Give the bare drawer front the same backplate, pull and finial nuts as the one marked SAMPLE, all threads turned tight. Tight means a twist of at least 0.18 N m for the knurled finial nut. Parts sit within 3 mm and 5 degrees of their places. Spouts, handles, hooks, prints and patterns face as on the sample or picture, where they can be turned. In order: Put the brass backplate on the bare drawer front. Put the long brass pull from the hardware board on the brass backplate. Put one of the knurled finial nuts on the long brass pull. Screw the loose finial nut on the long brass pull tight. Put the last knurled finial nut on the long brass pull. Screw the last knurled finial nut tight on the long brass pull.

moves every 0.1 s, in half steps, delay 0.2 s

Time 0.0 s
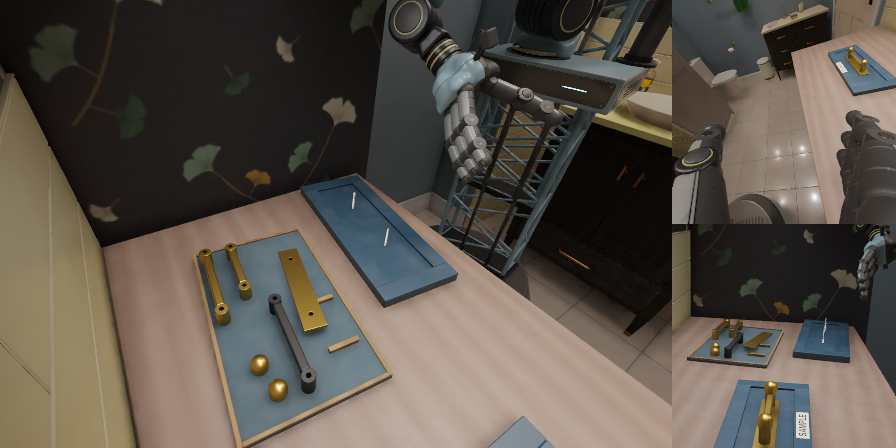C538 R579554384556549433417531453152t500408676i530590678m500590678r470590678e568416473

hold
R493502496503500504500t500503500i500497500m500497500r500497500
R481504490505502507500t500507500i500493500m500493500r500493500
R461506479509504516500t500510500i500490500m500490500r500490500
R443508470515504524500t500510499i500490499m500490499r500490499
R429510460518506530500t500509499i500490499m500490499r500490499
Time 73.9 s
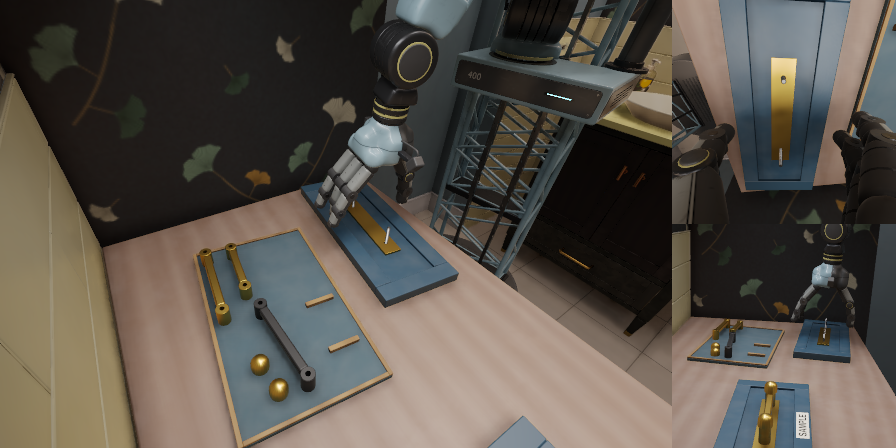C538 R524594393494600505410497457148t500413677i530593677m500584679r470595676e584425406

Rt500497499r500498501
R496498498499500502500t500502500i500496500m500496500r500495501
R491494495496500503500t500507500i500493500m500492500r500492500
R483490489493500505500t500510500i500491500m500490500r500490500
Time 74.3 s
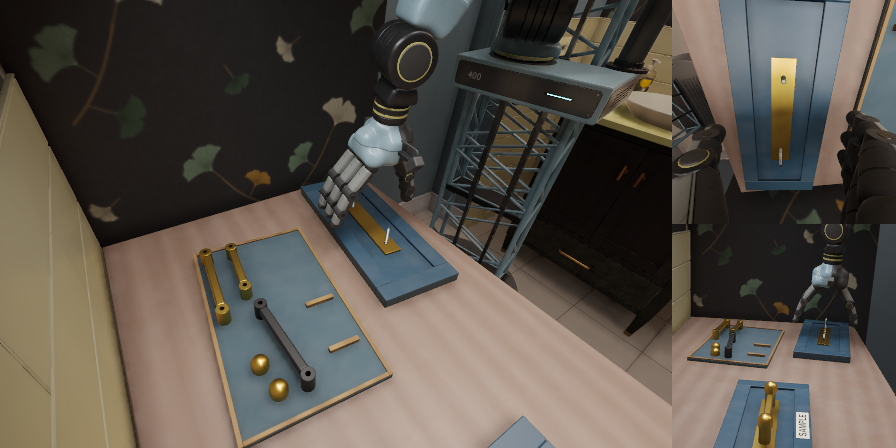C538 R524594393494600504410496457152t500408676i530589678m500588678r470590678e585425406

R474484484489500508500t500510500i500490500m500490500r500490500
R465480477485498510500t500509500i500490500m500490500r500490500
R458476473483498511500t500508500i500490500m500490500r500490500
R451474469482498513500t500507500i500490500m500489500r500490500
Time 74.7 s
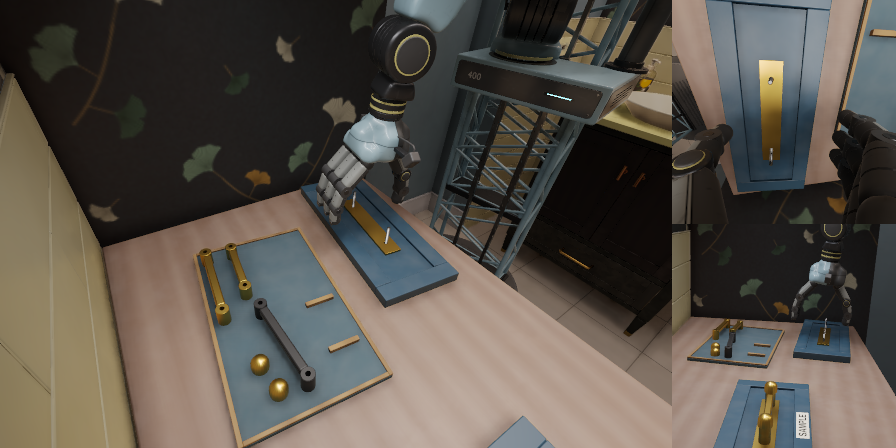C538 R519591389489599498410489457131t500421676i530576679m500575678r470576678e582422410

R446472465482498513500t500506500i500490500m500489500r500490500
R445474462482498513500t500507500i500490500m500489500r500489500
R442478460483500511500t500508500i500490500m500489500r500489500
R441484462485500510500t500508500i500490500m500489500r500489500
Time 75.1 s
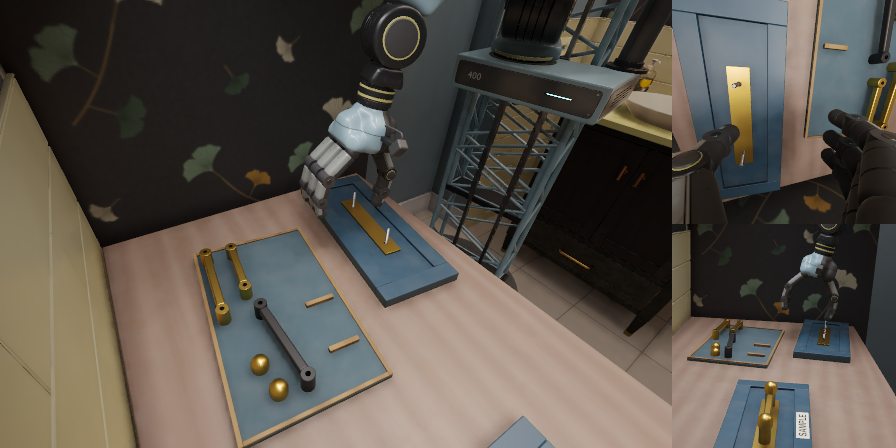C538 R508585382480597486412476458109t500429677i530564679m500561678r470563678e575419419

R440488459489498508500t500509500i500489500m500489500r500489500
R441492457492498507500t500509500i500489500m500489500r500489500
R439494456t500510500i500489500m500489500r500488500
R440498459498500504500t500510500i500489500m500488500r500488500
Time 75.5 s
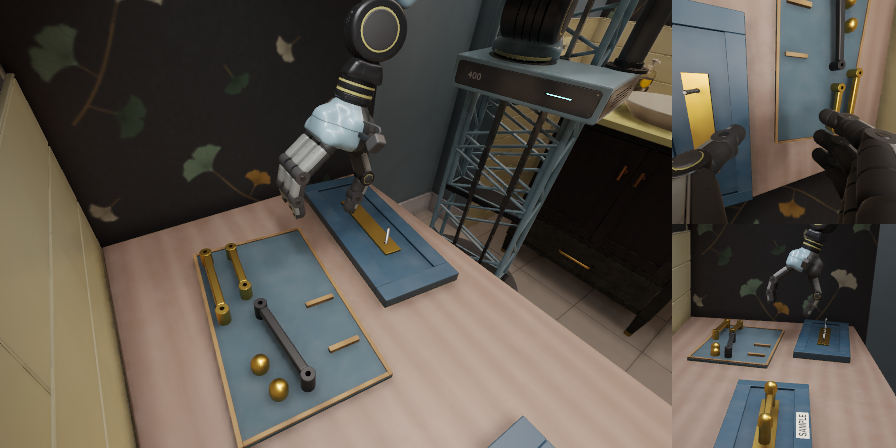C538 R496583374475594478414468460087t500438677i530551679m500548678r470550678e568421422

R439500456t500510500i500489500m500488500r500488500
R438504458500500500500t500509500i500488500m500488500r500489500e489538460
R437504457501500498500t500510499i500488499m500488499r500489499e489544456
R439508456506498494500t500511499i500488499m500489499r500489499e488552450
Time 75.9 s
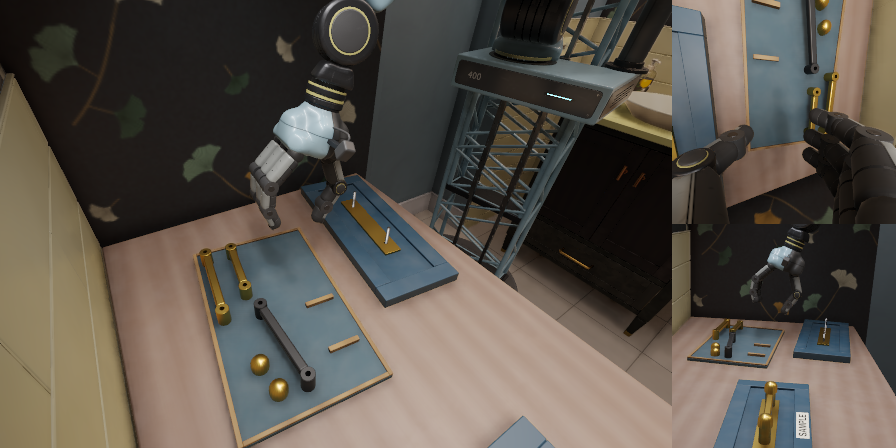C538 R483583365474594478415467460061t500449677i530537679m500534678r470535678e565428415

R439512456509500491500t500512500i500489500m500495500r500489500
R440516459511500488500t500512500i500495500m500496500r500496500
R442518460513500484500t500512500i500495500m500497500r500496500
R446520465515498481500t500512500m500497500
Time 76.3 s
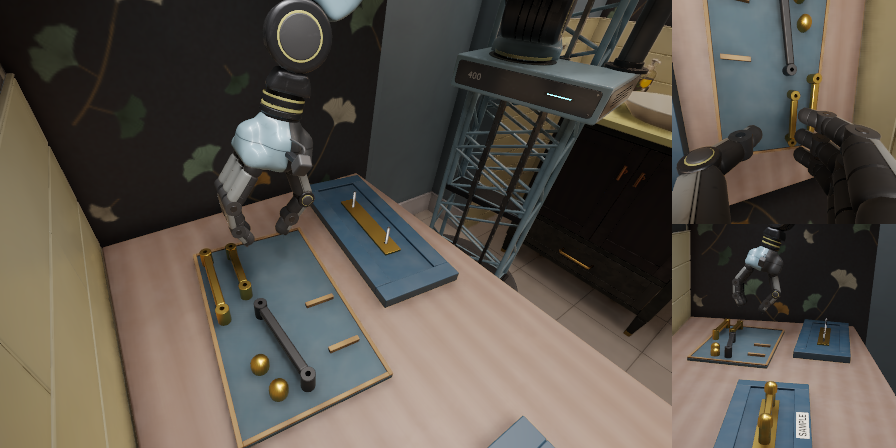C538 R471585357481597483413475458039t500462676i530525678m500524678r470524678e562440404

R452522467515498481500t500505500i500499500m500500501r500499500
R457522470515500481500t500507498i500495499m500495499r500495499
R462518473514500482500t500502500i500499500m500499500r500499500
R465518477513500484500t500505500
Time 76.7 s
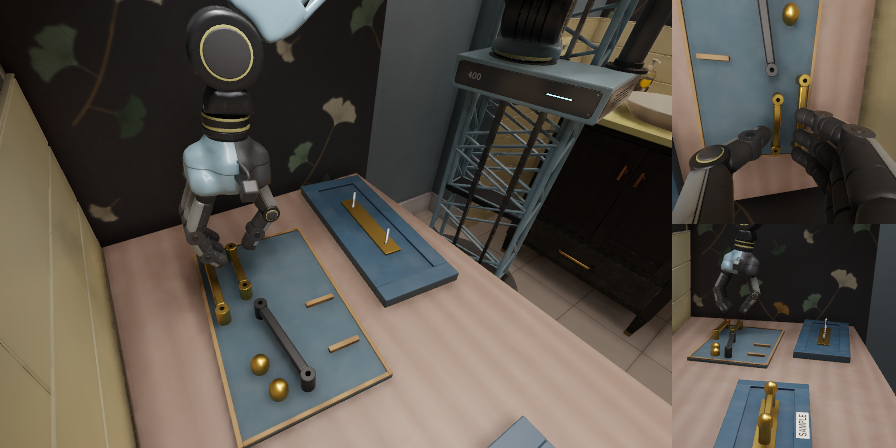C538 R462589350495600494411492455027t500471676i530522678m500522678r470521678e553458397

R472516481509500487500t500507498i500497499m500497499r500497499
R478512486507500490500t500516494i500492497m500492497r500492497
R485506490504500493500t500501500i500501500m500501500r500501500
R492504494502500496500
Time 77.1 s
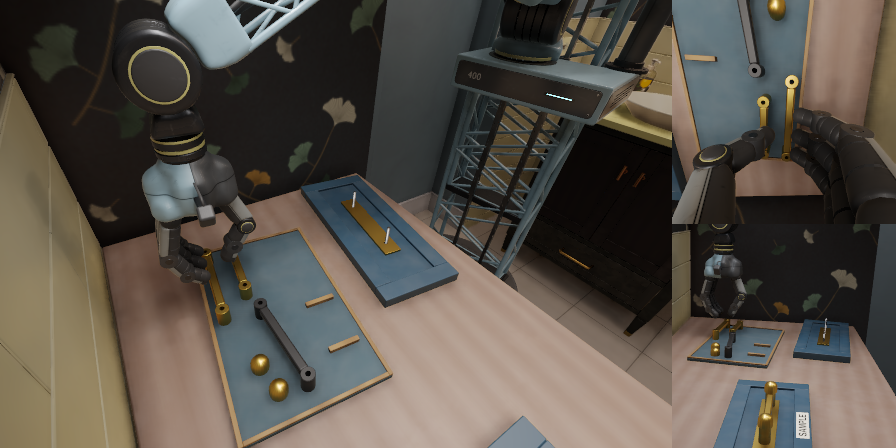C538 R456592346504600502411505455014t500480674i530518677m500517677r470517676e545474395

Ri500505502r500505502
hold
R500498500t500498501
hold
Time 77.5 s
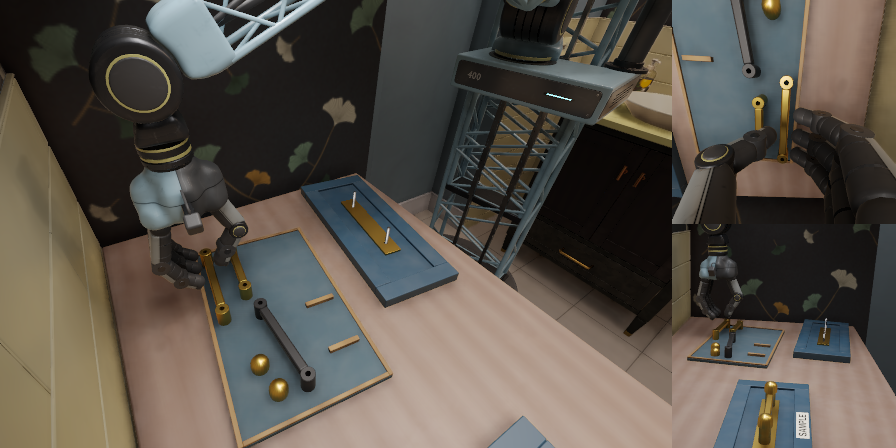C538 R455593345506600503411507455020t500477675i530521678m500521678r470521678e543478395

hold
hold
R498510499
R496520500
R496528500
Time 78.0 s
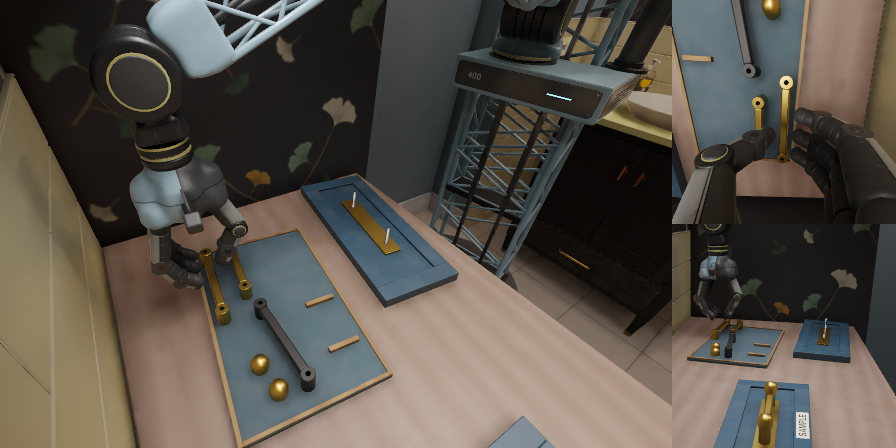C538 R455593345506600503411507455021t500476676i530521678m500521678r470521678e543478395

R497528501
R500528500500498500500
R500526500
R500524500
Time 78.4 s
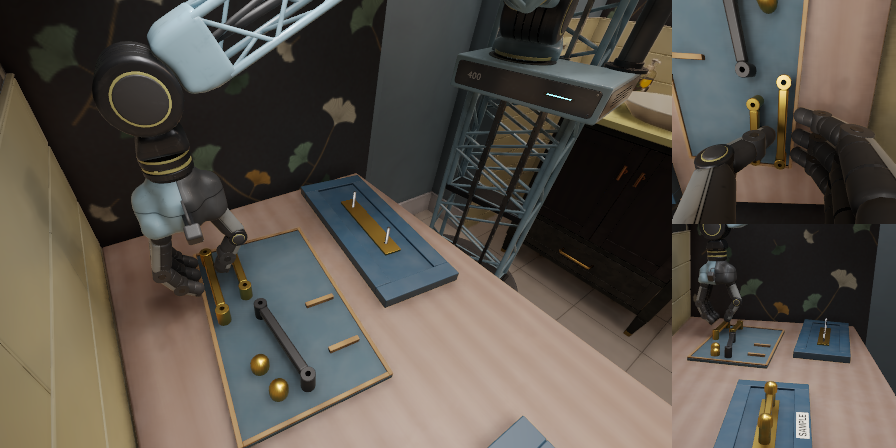C538 R454598345506600503411507455021t500476676i530521678m500521678r470521678e542481395

R500520500
R500512500
hold
hold
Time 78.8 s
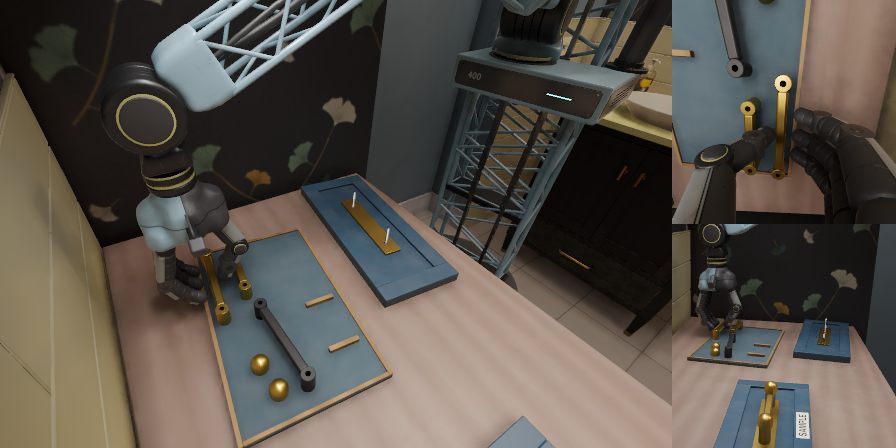C538 R454603345506600503411507454021t500476676i530521678m500521678r470521678e541485395

hold
R502500501i500496500m500498500r500497500
Ri500495500m500496500r500496500
R504500502i500495500r500495500
R504500502i500495500m500496500r500495500
